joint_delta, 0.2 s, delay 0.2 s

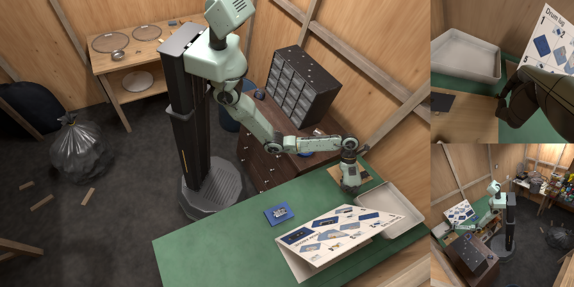R joints -13 35 81 -33 -95 68, 756 53 45, 12 7 -99, 48 -88 0, 0, tips 23 44 129, 25 66 131, 8 52 81, -13 50 72. Torso joints 558. Base. Camera 337 -665 1103, -24 51 -83, 90 43 1

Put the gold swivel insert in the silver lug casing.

R530460615514455414500t500502499i501497498m500500500r500500500 B500500500
